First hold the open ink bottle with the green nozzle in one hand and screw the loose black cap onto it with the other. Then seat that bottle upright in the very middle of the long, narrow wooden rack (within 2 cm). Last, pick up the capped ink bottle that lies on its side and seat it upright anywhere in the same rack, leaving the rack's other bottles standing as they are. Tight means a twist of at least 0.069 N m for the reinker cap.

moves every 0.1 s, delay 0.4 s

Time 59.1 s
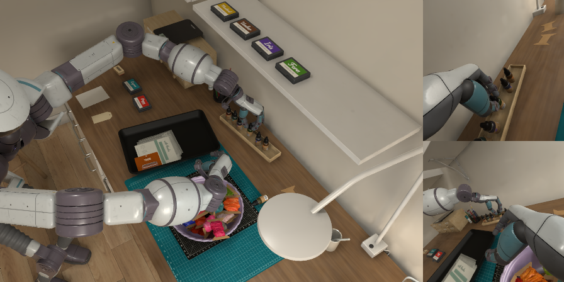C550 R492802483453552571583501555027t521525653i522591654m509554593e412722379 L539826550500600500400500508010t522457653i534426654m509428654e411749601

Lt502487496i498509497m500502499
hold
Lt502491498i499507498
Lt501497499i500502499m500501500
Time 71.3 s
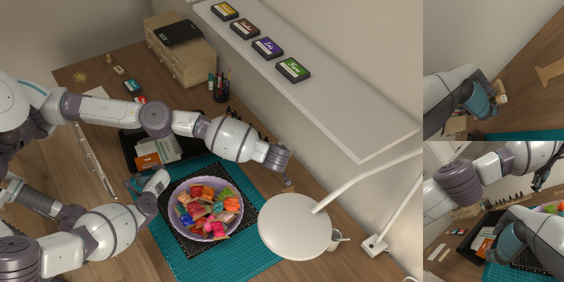C550 R437802467453552571583500555027t521525653i522591654m509554593e385714338 L555820498463584540427500432011t522464653i523423655m509444579e447760495

L504500518513520506500t500495499i500504499m500501502e500490536
L504499518513520504500m500501503e500491538
L504500518514521503500t500496499m500501504e499492539
L503501518514520502500m500500503e497495539
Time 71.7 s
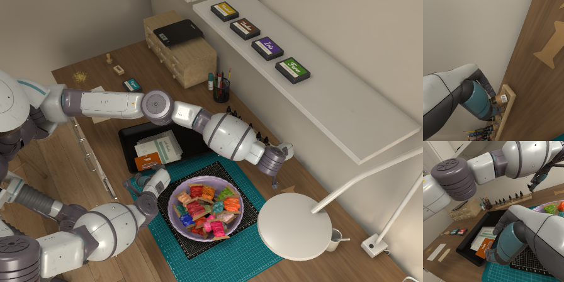C550 R437802467453552571583500555027t521525653i522591654m509554593e385714338 L557819505468571563411501455011t522465653i524423655m509444579e448755506

R500500500 L502502517513518501500i501504499m500500503e496500538
L502509513510514500500e497505528
L501517509507509500500t501495499i501505499
L501517504504505500500m500500499
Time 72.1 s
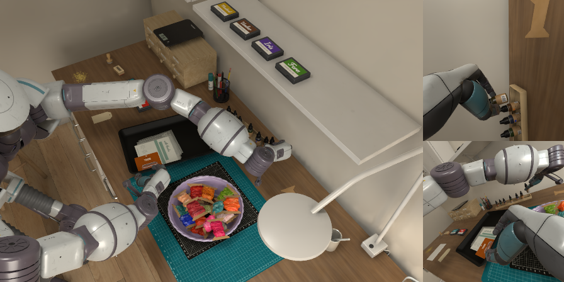C550 R437802467453552571583500555027t521525653i522591654m509554593e385714338 L560818514487554583401500485010t522465653i523422655m509445582e448751522

L501513501
L500507500
Li500504499
L500500500t500496499m500500501
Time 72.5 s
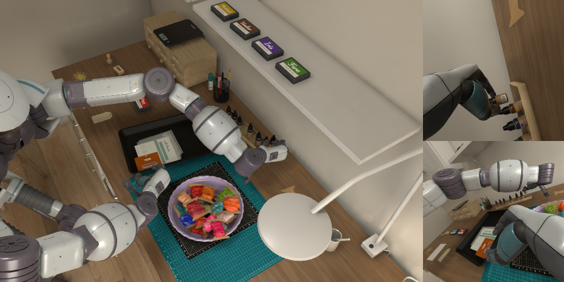C550 R437802467453552571583500555027t521525653i522591654m509554593e385714338 L561822520506539592400500507011t522465653i524422655m509445584e447753534

hold
hold
L500503500499500500500
L500506501498500501500
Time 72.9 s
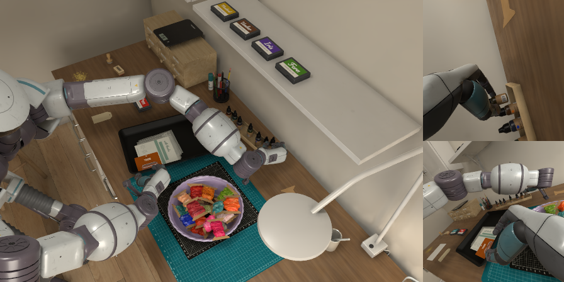C550 R437802467453552571583500555027t521525653i522591654m509554593e385714338 L561825520507539592400500508011t522465653i524423655m509445583e447755534

L500509502498500501500
L500510501498500500500
L500511500498500500500
L500509500
L500507500
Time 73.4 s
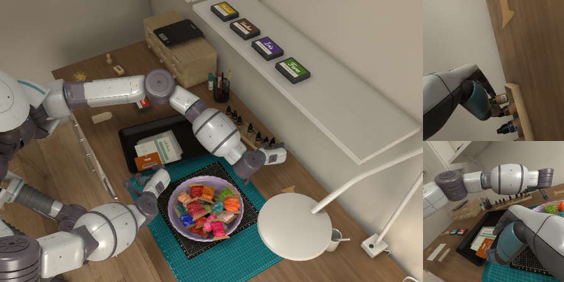C550 R437802467453552571583500555027t521525653i522591654m509554593e385714338 L562826520507540591400500508011t522465653i523423655m509445584e447756534

L500506500
hold
L500501500
hold
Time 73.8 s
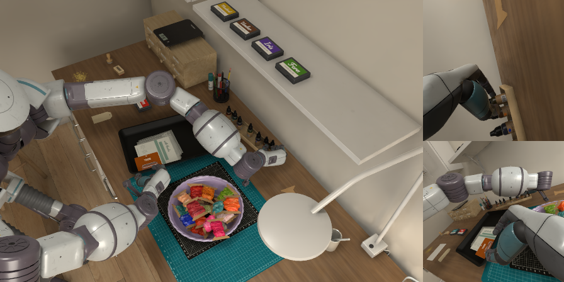C550 R437802467453552571583500555027t521525653i522591654m509554593e385714338 L562831521507542590400500508011t522465653i523423655m509445584e447758535

hold
Lt500498499i500502499
Lt500501500i500501500
Li500499500
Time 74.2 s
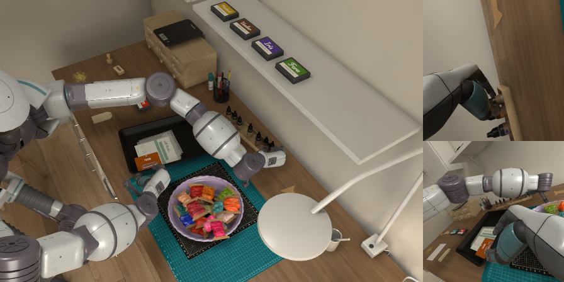C550 R437802467453552571583500555027t521525653i522591654m509554593e385714338 L562832521507542590400500508011t522465653i523423655m509445584e447759534

hold
Lt500501500i500499500
Li500498500
Lt500505500i499495500
Lt500506500i499492500m500500503
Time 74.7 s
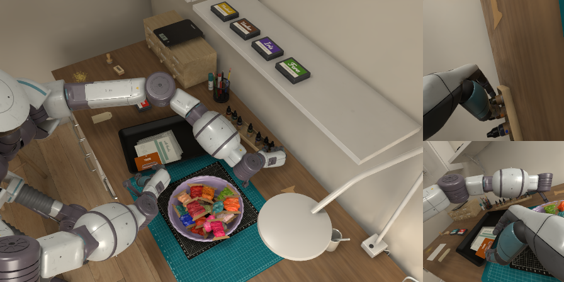C550 R437802467453552571583500555027t521525653i522591654m509554593e385714338 L562832521507542590400500508012t522466653i523422655m509445584e447759534

Lt500504500m500499504
Lt500501500m500499504
Lt500499500
Lm499500503
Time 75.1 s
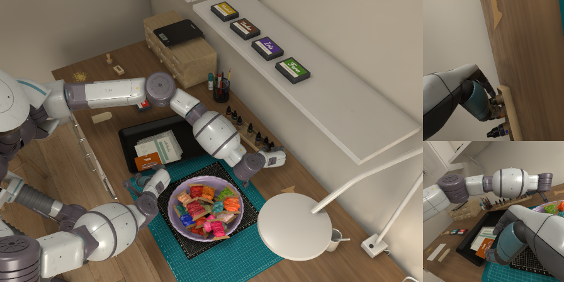C550 R437802467453552571583500555027t521525653i522591654m509554593e385714338 L562832521507542590400500508016t522468653i523419655m509445584e447759534

L500497499
L500493496m500500502e500493497
L499485492m500501502
L499477488
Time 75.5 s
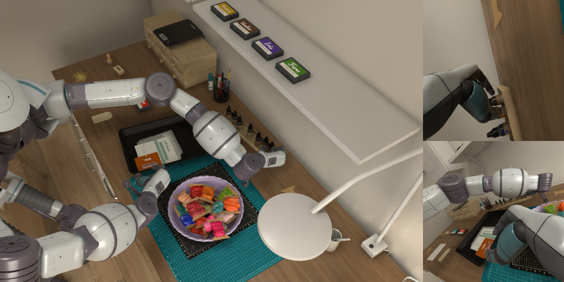C550 R437802467453552571583500555027t521525653i522591654m509554593e385714338 L562832521507542590400500508023t522472653i522413655m509444589e447759534

L498471486
L498464482e500480494
L499463482e500480492
L499467484e499483493
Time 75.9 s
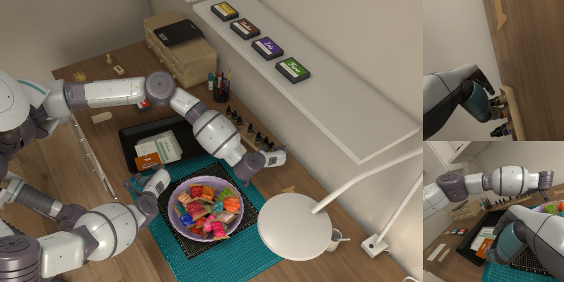C550 R437802467453552571583500555027t521525653i522591654m509554593e385714338 L562829519507542590400500508022t522471653i522413655m509445592e447757534

L499475487e499486493
L499482491e500491495
L499490495
L500497498
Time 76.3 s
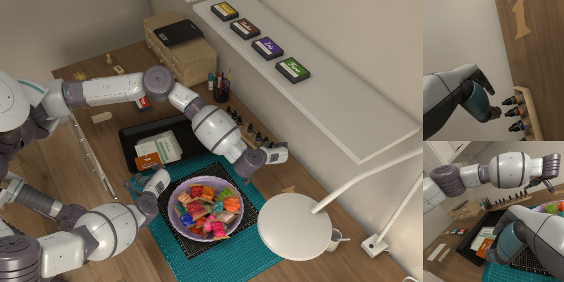C550 R437802467453552571583500555027t521525653i522591654m509554593e385714338 L561815512507542590400500508022t522471653i522413655m508446592e447749532

hold
hold
hold
hold
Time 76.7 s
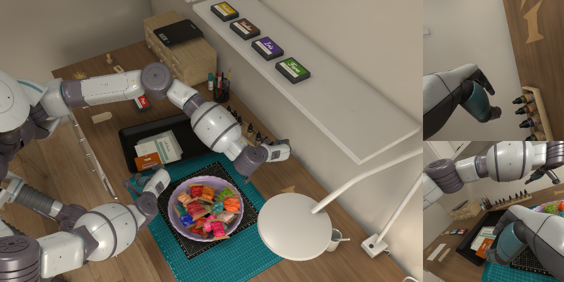C550 R437802467453552571583500555027t521525653i522591654m509554593e385714338 L560807508507542590400500508022t522471653i522413655m508446592e447745530

hold
hold
hold
hold
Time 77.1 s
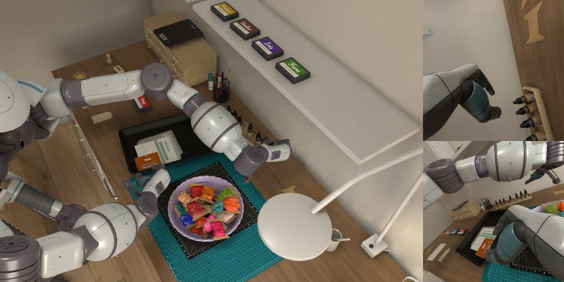C550 R437802467453552571583500555027t521525653i522591654m509554593e385714338 L560806507507542590400500508022t522471653i522413655m508446592e447745530

hold
hold
hold
hold
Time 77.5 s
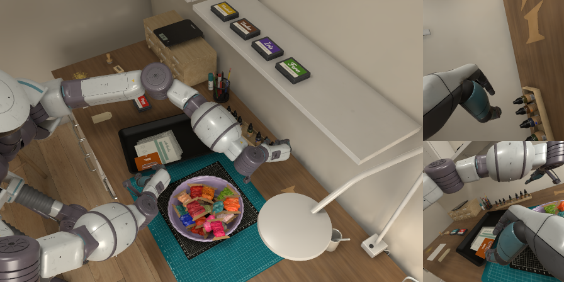C550 R437802467453552571583500555027t521525653i522591654m509554593e385714338 L560806507507542590400500508022t522471653i522413655m508446592e447745530

done
